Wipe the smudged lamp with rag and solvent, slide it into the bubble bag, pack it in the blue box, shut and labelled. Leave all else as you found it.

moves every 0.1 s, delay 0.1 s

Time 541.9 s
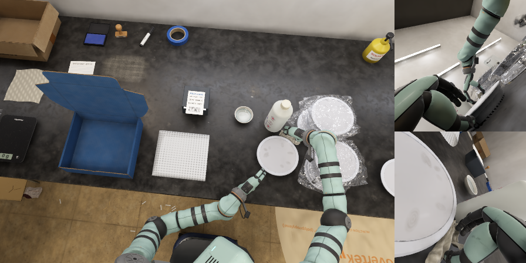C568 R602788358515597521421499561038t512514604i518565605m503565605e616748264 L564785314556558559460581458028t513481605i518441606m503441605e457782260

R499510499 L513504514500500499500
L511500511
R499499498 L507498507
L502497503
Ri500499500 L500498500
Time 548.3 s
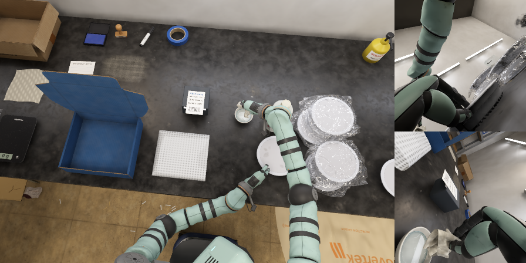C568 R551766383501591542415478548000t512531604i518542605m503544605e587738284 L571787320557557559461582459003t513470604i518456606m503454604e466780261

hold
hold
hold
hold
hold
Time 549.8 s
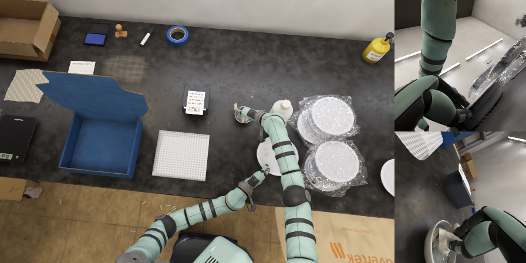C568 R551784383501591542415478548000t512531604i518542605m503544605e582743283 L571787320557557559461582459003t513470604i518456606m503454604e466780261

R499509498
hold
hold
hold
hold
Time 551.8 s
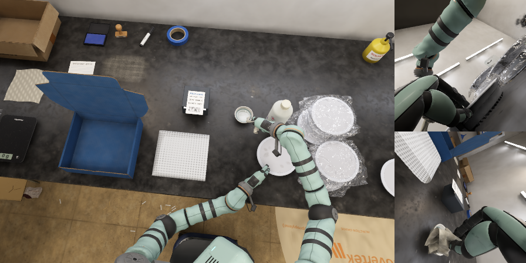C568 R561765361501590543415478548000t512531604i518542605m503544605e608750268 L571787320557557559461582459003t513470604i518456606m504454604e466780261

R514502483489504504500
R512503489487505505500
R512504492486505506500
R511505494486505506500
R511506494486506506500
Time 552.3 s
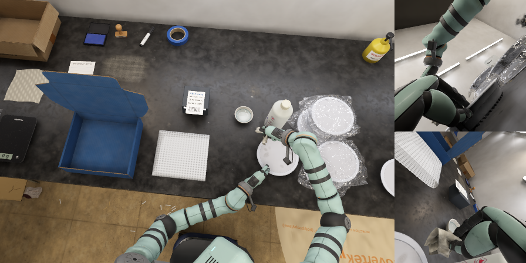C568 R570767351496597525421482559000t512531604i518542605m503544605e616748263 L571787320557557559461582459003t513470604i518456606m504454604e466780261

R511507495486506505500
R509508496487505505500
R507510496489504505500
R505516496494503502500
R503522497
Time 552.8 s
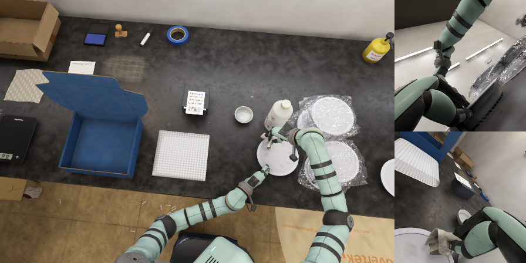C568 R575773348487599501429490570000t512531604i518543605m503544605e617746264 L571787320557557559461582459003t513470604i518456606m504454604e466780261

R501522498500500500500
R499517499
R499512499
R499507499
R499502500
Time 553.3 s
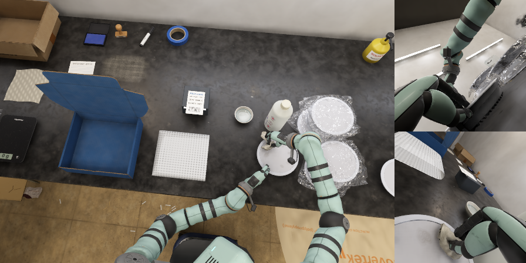C568 R576784348486599499430491571000t512531604i518543605m503544605e615750263 L571787320557557559461582459003t513470604i518456606m504454604e466780261

hold
R499501499
hold
hold
hold
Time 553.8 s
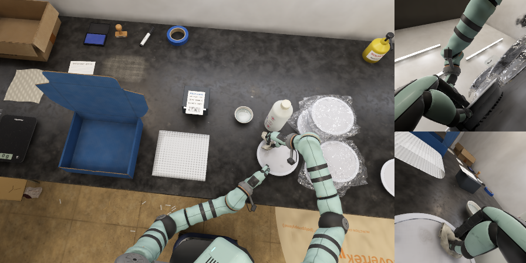C568 R576784348486599499430491571000t513531604i518542605m503544605e615751263 L571787320557557559461582459003t513470604i518456606m504454604e466780261

hold
R495501496
R490501491
R487501482
R486501474
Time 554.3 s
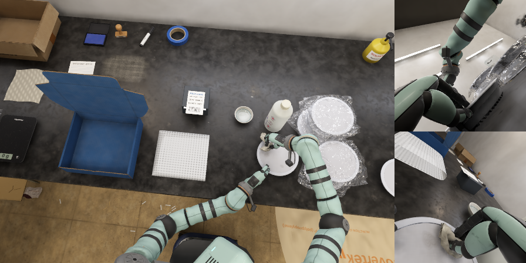C568 R574784345487599500430491571000t512531604i518543606m503543605e615751262 L571787320557557559461582459003t513470604i518456606m504454604e466780261

R490501469
R498501468
R508501470
R516501474
R521501477
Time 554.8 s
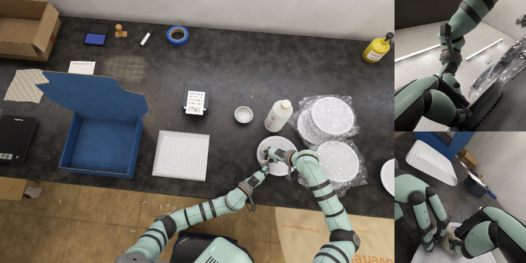C568 R574784330487599500430490571000t512532604i518543606m503544605e623754250 L571787320557557559461582459003t513470604i518456606m504454604e466780261

R523501481 Lt504467482i497524487m500510495
R527501488
R529501497
R529501506
R527501513
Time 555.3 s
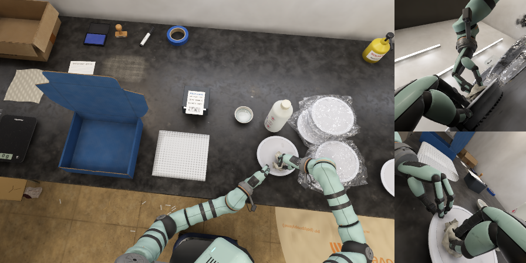C568 R586784324486599500430490571000t513532604i518543606m503544605e630751240 L571787320557557559461582459003t513470604i518456606m504454604e466780261

R522501520
R516501525
R508501528
R501500530
R492500529
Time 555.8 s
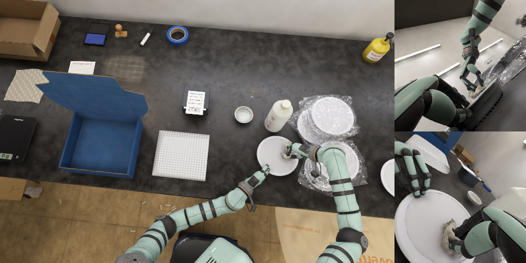C568 R597784335486599499430491570000t514532604i518543606m504543604e627749249 L571787320557557559461582459003t513470604i518456606m504454604e466780261

R485501526
R479501520
R473500515
R470501508
R469501501
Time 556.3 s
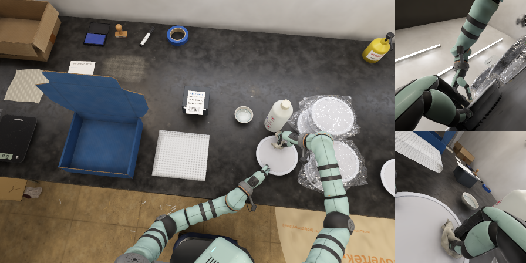C568 R587784349486599499430491571000t513531604i518543606m503543605e618748262 L571787320557557559461582459002t513470604i518456606m504454604e466780261

R470501492
R472501485
R478500479
R483501474
R490501471e510509480
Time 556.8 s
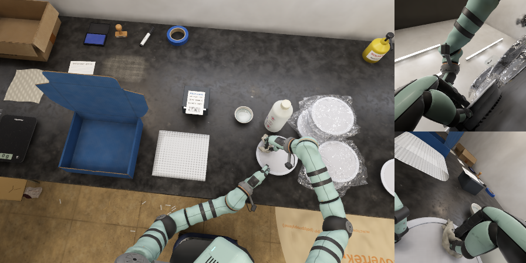C568 R573784342487599500430491571000t512532604i518543606m503543605e618751260 L571787320557557559461582459002t514470604i518456606m504454604e466780261

R498500469e512508478
R506501471
R514501474
R520501478
R523501483
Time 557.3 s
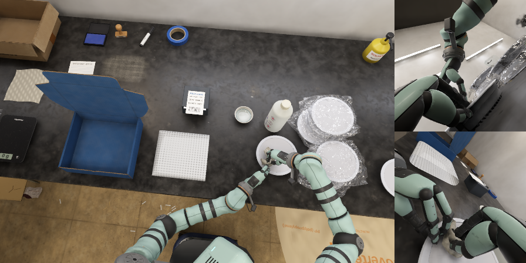C568 R576784328487599500430490571000t512532604i518543606m503544605e626753247 L571787320557557559461582459003t514470604i518456606m504454604e466780261

R526501490
R528501497
R528501506
R525501513
R521501519
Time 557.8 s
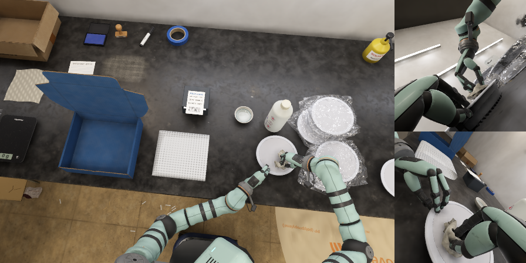C568 R590784326486599499430490571000t513532604i518543606m503543605e630750241 L571787320557557559461582459002t514470604i518456606m504454604e466780261

R515500523
R507500526
R501501528
R493501527
R486500524
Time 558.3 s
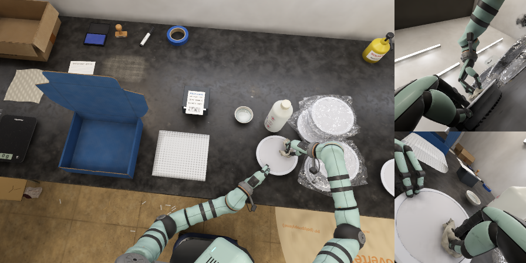C568 R596784340486599499430491570000t514531604i518543606m503543604e625748253 L571787320557557559461582459002t514470604i518456606m504454604e466780261

R480501520
R475501515
R472501507
R472500501
R482501499
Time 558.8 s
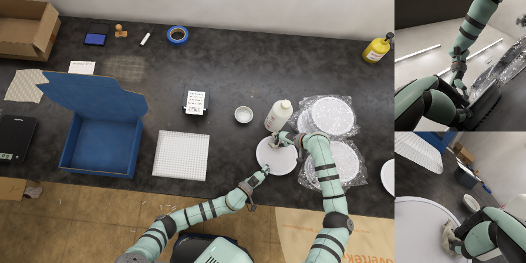C568 R584784348487599499430491571000t512531604i518543606m503543605e617748262 L571787320557557559461582459002t514470604i518456606m504454604e466780261

R492501499
hold
hold
hold
hold
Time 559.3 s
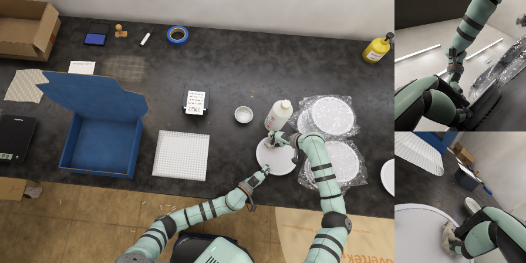C568 R581784348487599499430491571000t512531604i518542605m503543605e616749263 L571787320557557559461582459002t514470604i518456606m504454604e466780261

R500490500
R503480501
R507474503501500499500
R512473505503499496500
R518481507506497492500
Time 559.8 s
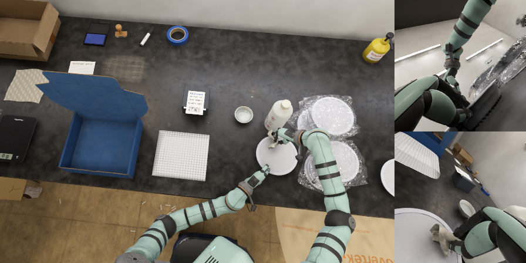C568 R583776350488599500429491570000t513531604i518542605m503544605e618745263 L571787320557557559461582459002t514470604i518456606m504454604e466780261

R524489510508496488500
R527493512509495487500
R527495512510495487500
R524496510509496488500
R518496507506497490500
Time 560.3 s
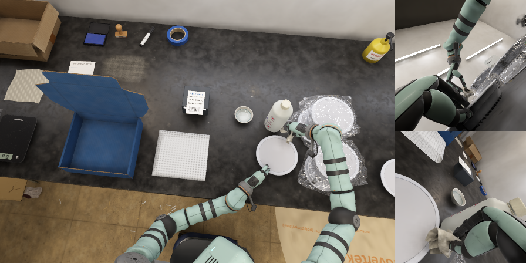C568 R598772357509598516422497563000t513531604i518542605m503544605e619740265 L571787320557557559461582459002t514470604i518456606m504454604e466780261

R510497503504499494500
hold
hold
hold
hold
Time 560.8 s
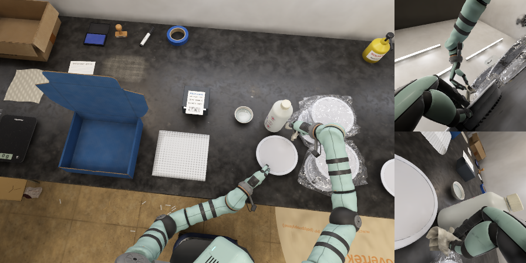C568 R602771358516596521421499562000t513531604i518542605m503544605e620740265 L571787320557557559461582459002t514470604i518456606m504454604e466780261

hold
R498499499
hold
hold
hold
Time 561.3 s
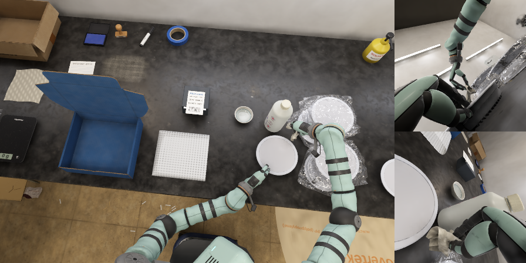C568 R602771358516596521421499562000t513531604i518542605m503544605e620740265 L571787320557557559461582459002t514470604i518456606m504454604e466780261

hold
hold
hold
hold
hold
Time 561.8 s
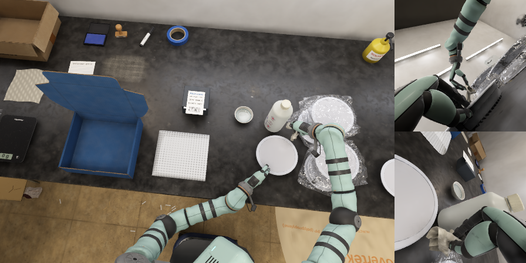C568 R602771358516596521421499562000t513531604i518542605m503544605e620740265 L571787320557557559461582459002t514470604i518456606m504454604e466780261

hold
hold
hold
hold
hold
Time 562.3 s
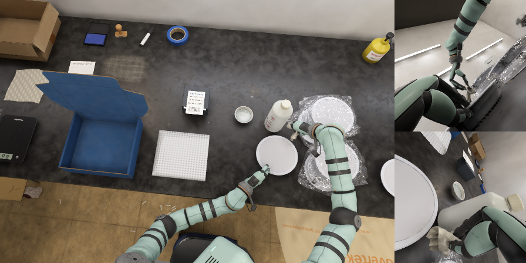C568 R602771358516596521421499562000t513531604i518542605m503544605e620740265 L571787320557557559461582459002t514470604i518456606m504454604e466780261

R499499499
R499505499
R499513499
R499519499
R499522499
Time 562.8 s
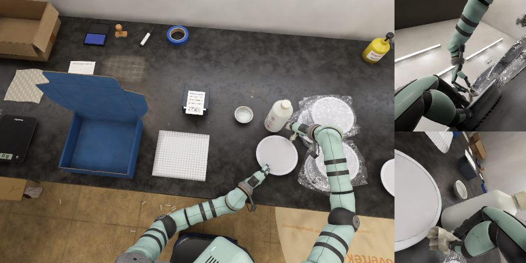C568 R602776358515596521421499562000t513531604i518542605m503544605e619741265 L571787320557557559461582459002t514470604i518456606m504454604e466780261

R499524499
R499523499
R499520499
R499515499
R499508499
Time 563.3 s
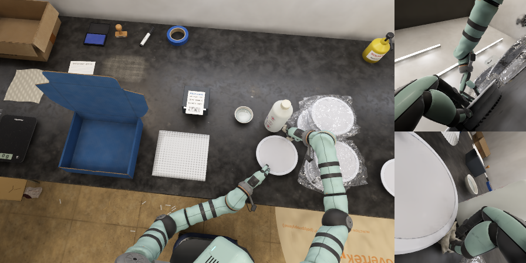C568 R602788358515596521421499562000t513531604i518542605m503544605e616747264 L571787320557557559461582459002t514470604i518456606m504454604e466780261

hold
hold
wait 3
R499497500
hold
R499498499
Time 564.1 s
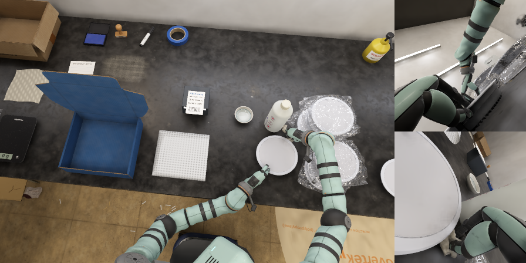C568 R602790358516596521421499562000t513531604i518542605m503544605e616748264 L571787320557557559461582459002t514470604i518456606m504454604e466780261

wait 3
R499497499
Rt500496501i500505501m500506501
R499497499t500488501i500514501m500513501
R499497499t500483501i500523501m500515500
R499496499t500486499i500516499m500516499
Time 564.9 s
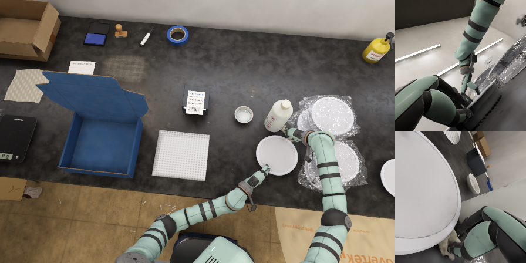C568 R602790358516596521421499562010t513527605i518548606m503550606e616748264 L571787320557557559461582459002t514470604i518456606m504454604e466780261

R499495499t500492499i500510498
R499490499i500504499
R499483499m500502500
R498479497501502502500
R496477494503504504500
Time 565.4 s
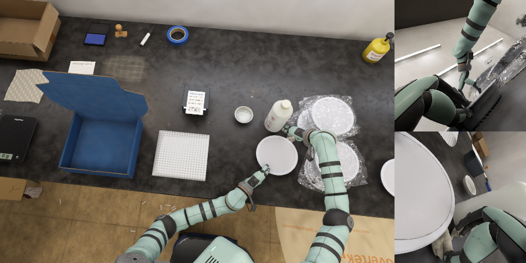C568 R602786358516596521421499562040t512513604i518565605m503566605e617746264 L571787320557557559461582459002t514470604i518456606m504454604e466780261

R493477491505507507500
R491478488507510510500
R490480487508511512500
R490481487508511512500
R491484488507509510500
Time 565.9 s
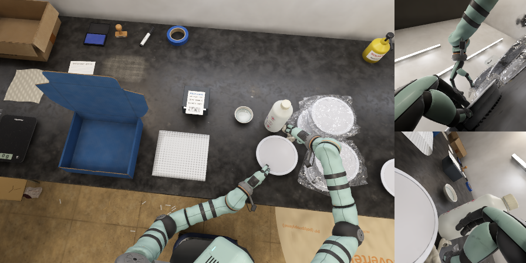C568 R598773353504595531435478573040t512513604i518565605m503566605e624748254 L571787320557557559461582459002t514470604i518456606m504454604e466780261

R492487490506507508500
R495492495503504505500
hold
hold
R499498499
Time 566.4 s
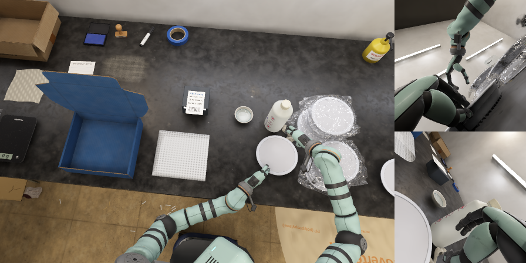C568 R595769350497593537444468577040t512513604i518565605m503566605e627751248 L571787320557557559461582459002t514470604i518456606m504454604e466780261

R498498498500501500500t500497500i500503500m500503500
R496499496498503503500t500492500i500508500m500508500 L498497499
R494499493495506506500t500487500i500513500m500513500 L496494498
R491498491493508509500t500488500i500512500m500512500 L490494497499498501500
R489499489491510511500 L482494496500495501500
R489499488491510511500 L473495494500491500500e485508487
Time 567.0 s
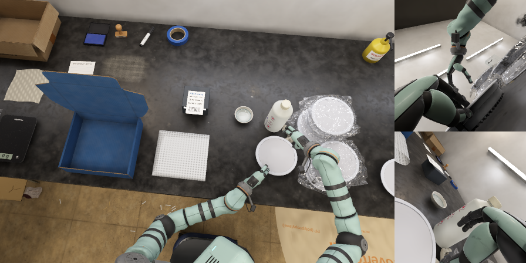C568 R593769348492595531454468583064t512502604i518578606m503578605e627751247 L569786319556557560461582458002t513470604i518456606m504454604e464780261

R489498488491510511500 L467498492499488500500e484510481
R489499488491511511500 L465499492499488500500
R489500488491510511500e498505498 L465499493500488500500
R489499488491510511500 L465500494500487501500
R489499489491511511500 L465500493500487501500
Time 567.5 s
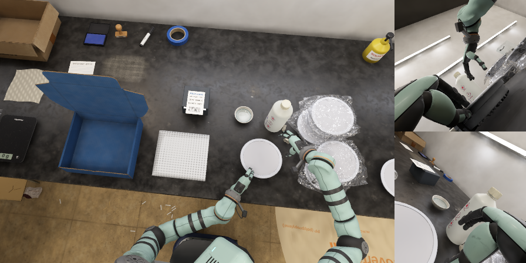C568 R587770341476595518478477595071t512498604i518581606m503581605e628752245 L551785316544557570470582451002t512469604i518456606m504454604e455786250

R490500489491510511500 L465499493500487500500
R490501490491510511500 L466499493500487500500e491505477
R490502491491510511500 L471499494500489501500e492504482
R489503491492510512500 L477499496499491501500e495503485
R486506490494507513500 L486500498499494500500
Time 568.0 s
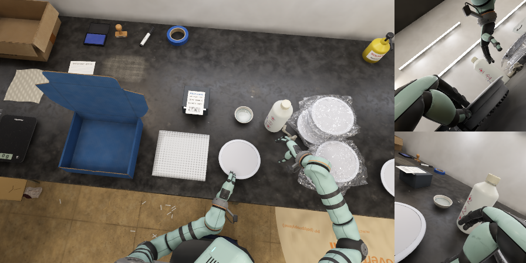C568 R581771335458591508502492600071t512498604i518581606m503581605e628753243 L533785312527557578482582446002t512469604i518456606m504455604e448790237

R483510490496504515500
R481515492499502516500 L499499499t507467482i497524487
R480520494501501517500
R482519496502500515500
R485515497502500512500
